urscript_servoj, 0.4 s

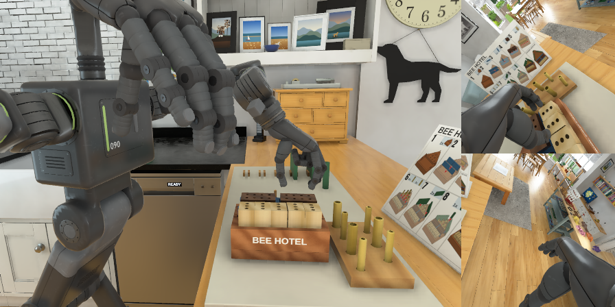R joints 117 71 -81 95 -101 94 -146, 457 -438 365, 0 0 -100, 97 -24 0, 96, tips 15 -12 123, 21 106 124, 4 106 125, -13 107 122, -28 104 102. L joints 104 13 -99 91 67 -84 89, 518 -9 185, -2 2 -100, -99 -16 2, 44, tips 16 -17 125, 24 -76 126, 6 -76 125, -10 -40 67, -21 -39 60. Torso joints 374. Base. Camera 595 -672 404, -32 92 -23, 95 32 -2
servoj([2.0500, 1.2399, -1.4216, 1.6530, -1.7541, 1.6362, -2.5481]) # right
rq_move(0) # right
set_thumb([0.015, -0.012, 0.123]) # right
set_index([0.021, 0.106, 0.124]) # right
set_middle([0.004, 0.106, 0.125]) # right
set_ring([-0.013, 0.107, 0.122]) # right
set_little([-0.028, 0.104, 0.102]) # right
servoj([1.8193, 0.2238, -1.7247, 1.5914, 1.1741, -1.4611, 1.5602]) # left
rq_move(138) # left
set_thumb([0.016, -0.017, 0.125]) # left
set_index([0.024, -0.076, 0.126]) # left
set_middle([0.006, -0.076, 0.125]) # left
set_ring([-0.010, -0.040, 0.067]) # left
set_little([-0.021, -0.039, 0.060]) # left
set_torso([0.374])
set_base([0.000, 0.000, 0.0000])

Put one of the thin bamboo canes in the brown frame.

servoj([2.0502, 1.2371, -1.4219, 1.6538, -1.7549, 1.6373, -2.5454]) # right
servoj([1.8185, 0.2268, -1.7250, 1.5929, 1.1732, -1.4596, 1.5596]) # left
set_thumb([0.015, -0.017, 0.125]) # left
set_index([0.023, -0.076, 0.126]) # left
set_middle([0.006, -0.077, 0.126]) # left
set_little([-0.022, -0.039, 0.060]) # left
set_base([-0.001, 0.001, 0.0958])
